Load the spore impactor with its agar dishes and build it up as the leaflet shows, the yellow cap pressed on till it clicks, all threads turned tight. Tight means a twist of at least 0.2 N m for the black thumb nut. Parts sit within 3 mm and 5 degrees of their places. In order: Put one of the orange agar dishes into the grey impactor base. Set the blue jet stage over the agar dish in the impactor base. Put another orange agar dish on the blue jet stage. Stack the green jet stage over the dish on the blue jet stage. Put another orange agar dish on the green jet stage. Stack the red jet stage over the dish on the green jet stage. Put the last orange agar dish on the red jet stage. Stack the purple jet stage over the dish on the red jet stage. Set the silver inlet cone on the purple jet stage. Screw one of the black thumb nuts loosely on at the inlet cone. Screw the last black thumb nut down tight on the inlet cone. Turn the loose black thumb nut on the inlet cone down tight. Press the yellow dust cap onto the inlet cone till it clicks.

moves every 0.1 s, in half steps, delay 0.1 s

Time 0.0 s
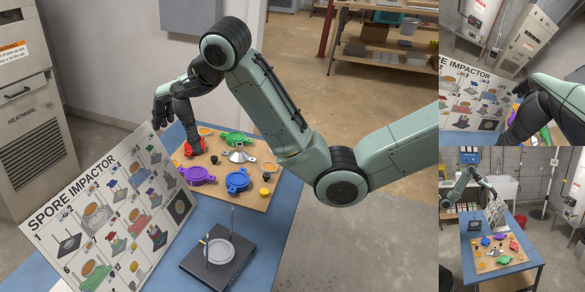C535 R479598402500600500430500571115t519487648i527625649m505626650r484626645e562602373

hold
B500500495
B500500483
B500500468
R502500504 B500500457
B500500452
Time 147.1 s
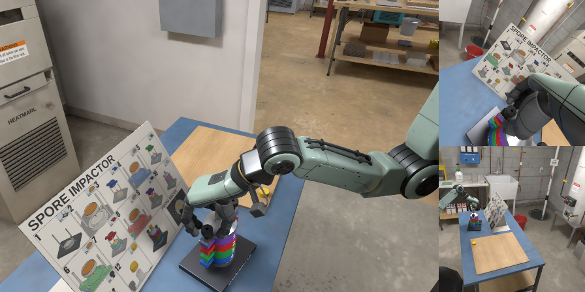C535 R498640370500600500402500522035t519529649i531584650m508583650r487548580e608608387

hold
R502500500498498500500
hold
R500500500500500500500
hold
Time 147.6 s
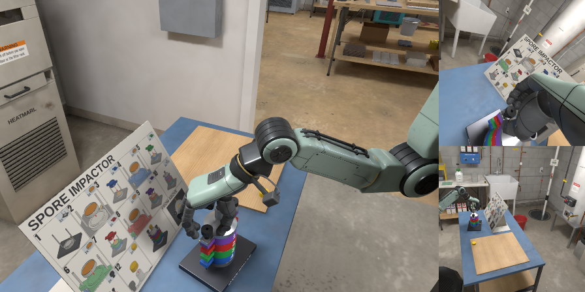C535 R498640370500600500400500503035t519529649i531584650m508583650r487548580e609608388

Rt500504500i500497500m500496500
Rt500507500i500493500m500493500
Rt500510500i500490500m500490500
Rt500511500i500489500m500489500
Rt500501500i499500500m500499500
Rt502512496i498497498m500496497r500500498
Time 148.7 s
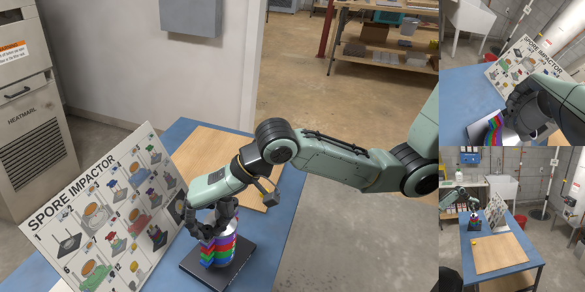C535 R498640370500600500400500503016t520539648i531575649m507574649r487548575e609608388

R500498500500500500500r500501497
R500498500500512500500r500501497
R500498500500526500500t503530488i498485495m500486494r500501497
R500498500500534500500t503526490i498487496m500487495r500501497
R502498498500536500500
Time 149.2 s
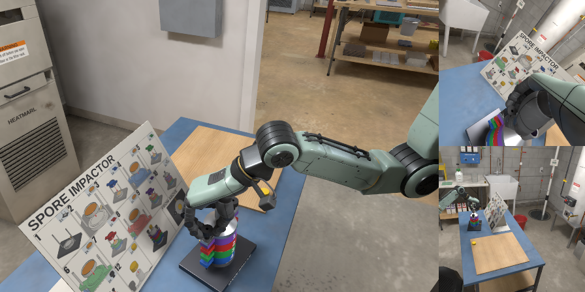C535 R498640370500600500401500515016t518539648i531574649m507575649r487550570e609608387

R502500500500536500500t505528489m500485493r500501498
R502500500500536500500t508531488i498485495m500482492r500502499
R502498500500536500500
R504498500500536498500t511530488m499481491
R504500500500536498500i496488495
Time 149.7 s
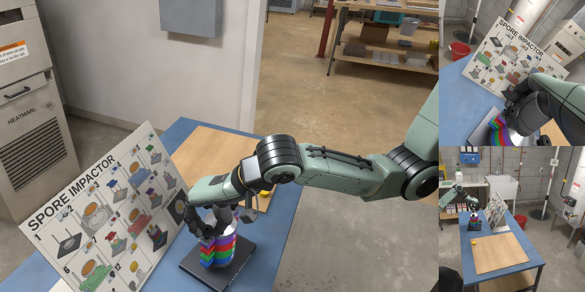C535 R498640370499600500412499547015t513540647i532572649m509576650r486552568e606608385

R504498500500536498500
R504498500500536498500t515530488i496487495
R506498501502536498500
R508498501500524498500t519529488m499480491
R504498496500510500500i496484494m499482492
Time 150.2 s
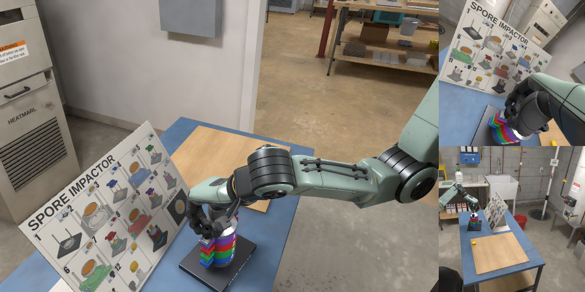C535 R498640370499600501431499572013t512542647i532575650m508574649r487552568e600606381

Ri495481493m499487494
hold
Rt514524491i496482494m499489495
R500498496t506510497i498493498m500495498
R500500496498500498500t501500500i501500500m501500500
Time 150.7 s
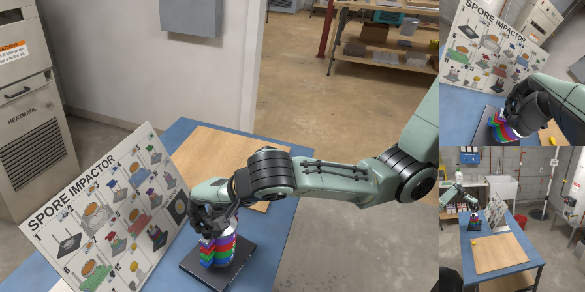C535 R498640370499600501432499574012t513542647i533576650m507572648r487552568e600606381

Rt500499500i500501500m501501500
R500498496
Rt501499500i499501500m500500499
R498498496t501498500i499502500m500501500
Rt502492500i499505499m500505499r500499502
Rt504489501i499508499m501510500r500498506
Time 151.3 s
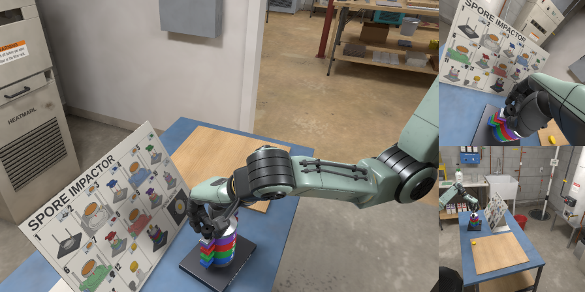C535 R498640370500600500433500574018t513540647i533580650m507575649r487552568e599606381

Rt504491502i498506500m501510501r500499506
Rt504495501i499501500r500499507
R500500500500498500500t503498501i499498500m500501501r500499506
R500500502500476500500i500497500m500498500r500498505
R500500502500448500500
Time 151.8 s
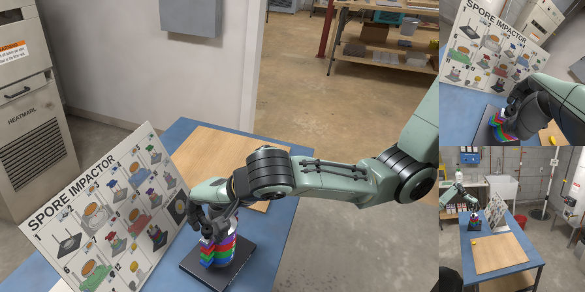C535 R498640369500600500432500573037t518529648i531585650m508586650r487550577e599606380

R500500504500432500500m500499500
R500500504500430500500
R500500502500432502500
R498502502500434502500
R498500502498452502500
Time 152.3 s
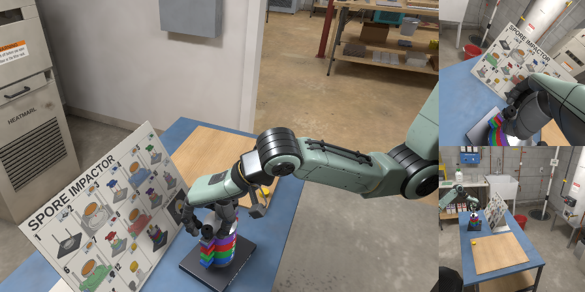C535 R498640370500600501403500524036t519529649i531584650m508584650r487548579e608608386

R500500502498480500500
R500500500500496500500
hold
hold
Rt500504500i500497500m500497500
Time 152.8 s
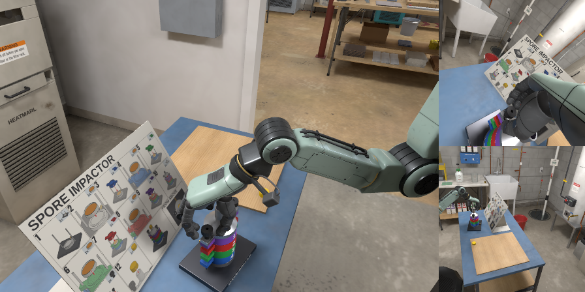C535 R497640370500600501400500502036t519529649i531584650m508584650r487548579e609608388

Rt500507500i500493500m500493500
Rt500510500i500490500m500490500
Rt500511500i500489500m500489500
Rt500501500i499500500m500499500
Rt501513496i498495498m499495497r500500498
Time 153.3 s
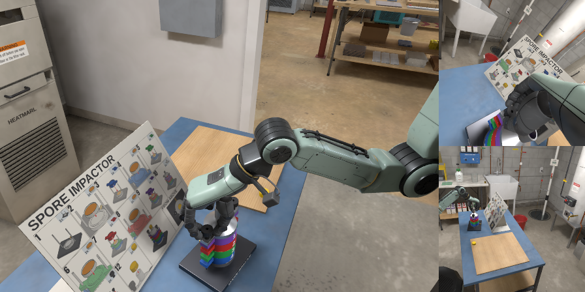C535 R497640370500600500400500503020t519536649i531575650m508576650r487548579e609608388

Rt503526490i497490495m499489494r500500496
Rt504533486i498484494m499485493
Rt504531487r500500496
Rt503532487i498483494m499484493r500500497
Rt503531487r500500497
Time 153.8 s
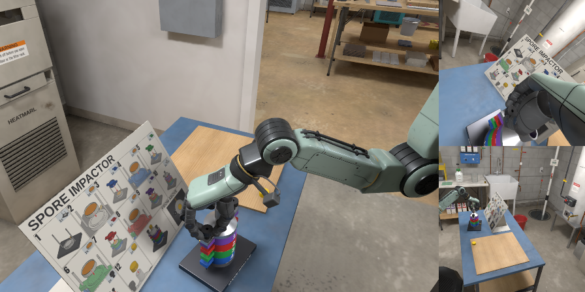C535 R498640370500600500400500503016t520539648i531574649m508575649r487548575e609608388

Rr500501497
R500498502500508500500
R500498500500524500500r500501497
R500498500500534500500
R500498500500534500500r500501497
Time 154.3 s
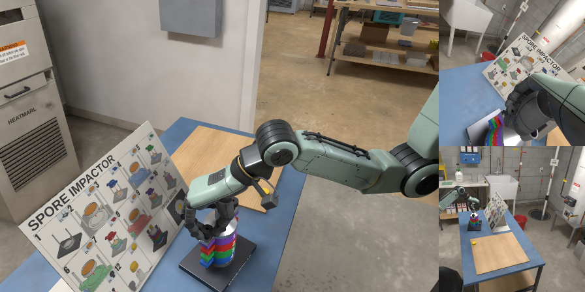C535 R498640370500600500400500507016t519539648i532574649m507575649r487549571e609608387

R502498500500534500500
R502498500500536500500
R502498500500536500500t509531487i497486495m500482492r500501499
R504498502500536500500
R504498500500536498500t512530488
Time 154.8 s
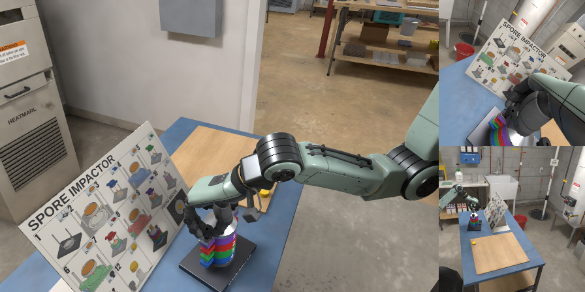C535 R498640369499600500409499542015t513540647i532572649m507576649r487551568e606608385

R504498500500536498500
R504498500500536498500t514529489i495485495
R506498501500536498500t516530489m499481492
R506498501500528498500
Rt518530488i496485494m499480491
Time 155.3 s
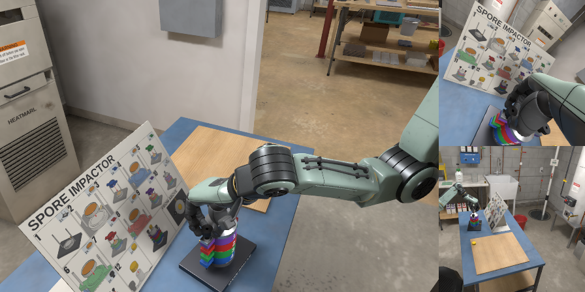C535 R497640369499600500428499569014t511541647i532572649m508577650r486551567e600606381

hold
hold
Rt509521492i497490496m500484493
R508502505t502506498i499497499m500495498
Rt500499500i500501500m499500500
R508500505m499500500
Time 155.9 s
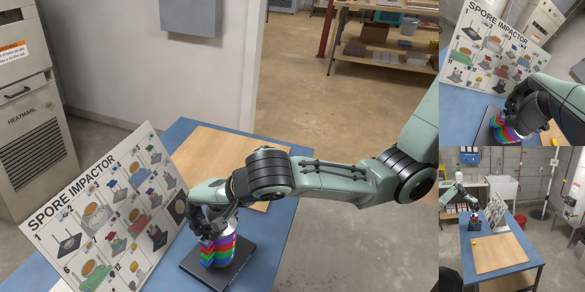C535 R497640369499600500431500573015t516541647i532572649m508579650r486551567e599606380

R508500505t500499500i499501500m500501500
R506498503
Rt500497500i499501499m500503500
Rt501491500i499505499m500506499r500499504
Rt502491501i499508500r500499506
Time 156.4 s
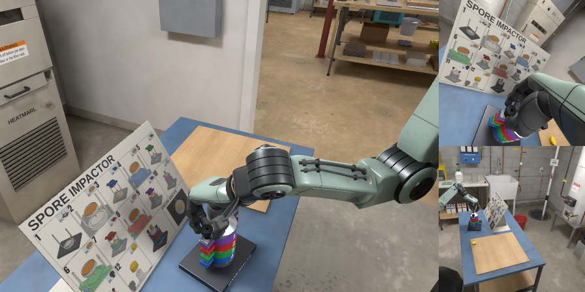C535 R498640369500600500432500574021t516538648i533577650m507581651r486551567e599606381

R502500500500500500500t503493501i498508500m501503500r500499506
Ri498505500m501500500r500499507
Ri499500500m501498500r500499506
R500500500500484500500t501499500r500499505
R500500500500456500500m500499500r500499503
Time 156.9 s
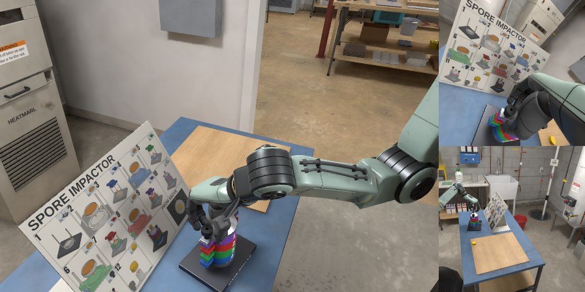C535 R498640370500600500432500574037t519529649i530586650m508585650r487549576e599606381

R500500502500436500500
R500500504500430500500
R498502504500430500500
R498502502500434502500
R498500502500446502500
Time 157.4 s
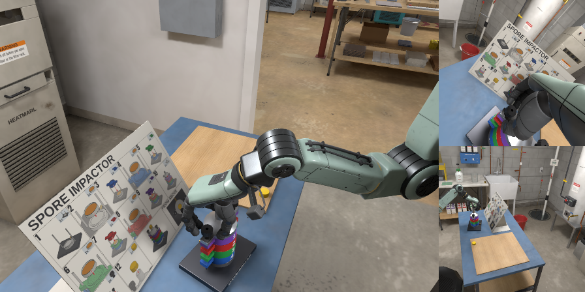C535 R498640370501600501404500527036t519528648i530584650m508584650r487548580e607608386

R500498502498472502500
R500500502498492500500
hold
hold
Rt500502500i500498500m500497500
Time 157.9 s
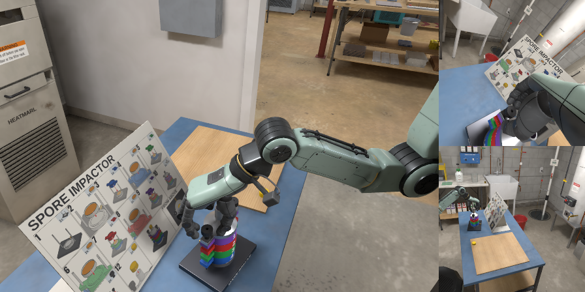C535 R498640370500600500400500502036t519528648i530584650m508584650r487548580e609608388

Rt500506500i500495500m500494500
Rt500509500i500491500m500491500
Rt500511500i500490500m500489500
Rt500511500i500489500m500493500
Rt500501500i500499500m500498499
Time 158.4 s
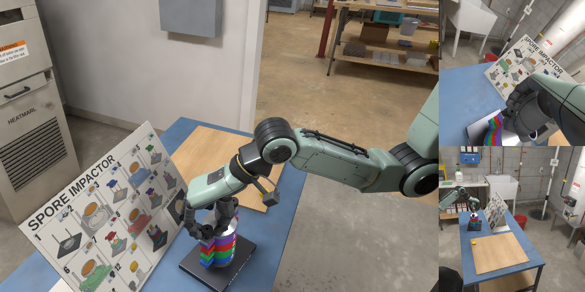C535 R497640370500600500400500503021t519536649i531576650m508576650r487548580e609608388

Rt502514495i499494497m499493496r500500498
Rt503527489i498488495m499487493r500500496
hold
Rt502523492m500487495r500500496
Rr500500497
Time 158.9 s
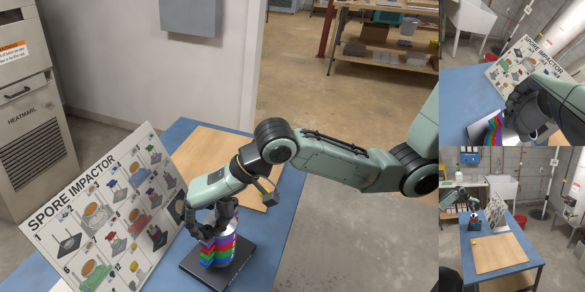C535 R498640370500600500400500503017t520539648i531574650m508574650r487548576e609608388

Rr500500497
R500498500500506500500r500501497
R500498498500520500500
R502498498500530500500r500501497
R502498498500534500500
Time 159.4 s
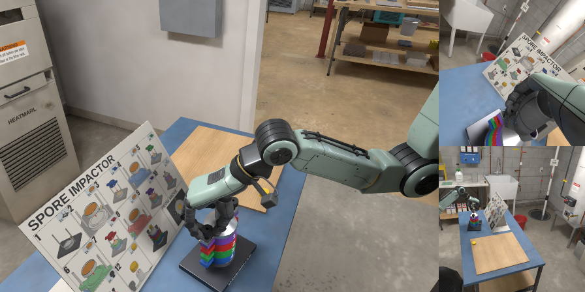C535 R497640370500600500400500510017t519538648i531574650m509575650r487549572e609608387

R502500498500534500500t505524492i497488496m499485494r500501497
R502500500500536500500t507528490i497487496m498483493
R504498500500536500500t509531488i497486495m498481491r500501498
R504498500502536498500t511532487i497485494m498479490r500502499
R504500500500536498500
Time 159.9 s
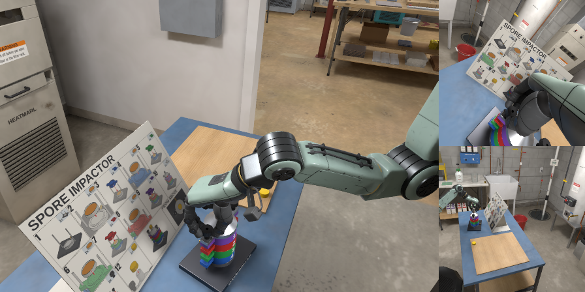C535 R497640369499600500409499541016t514540648i531572649m508576651r487550568e607608385

R506498501500536498500t514531487
R506498501500536498500
R506498501500538498500t517530488
R508498501500532498500
R508498503500518498500t519530488m499477490
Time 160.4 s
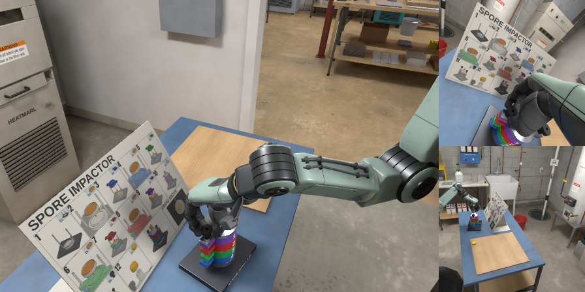C535 R497640369499600500427499568014t511541647i532572649m508577651r487552567e601606381

R509498505500508498500
Rt513530488m499475489
hold
R509500505t508519494i497491497m499484494
Rt501503499i499498499m499497499
Rt500499500i500501500m499500500
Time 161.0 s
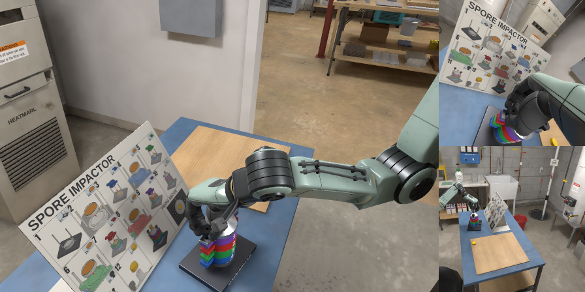C535 R497640369499600500431499573015t517541647i532572649m509578651r487552567e599606380

Rm500501500
Rt501499500i499499500
R504500502t500499500i499499500m500501500
R504498500t500496500i499501499m500504500
Rt501492501i499506499m500506499r500498505
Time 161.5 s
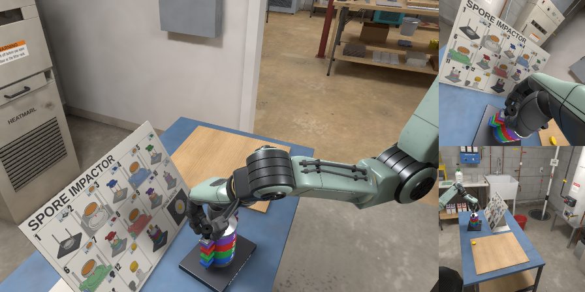C535 R498640369499600500432500574021t517539647i533576650m508580652r487552567e599606380

Rt502491501i499508499m500504499r500499506
Ri498507500m500501499r500499506
Rm500499499r500499506
Ri499500500r500498505
Rt501499500i500498500r500498505
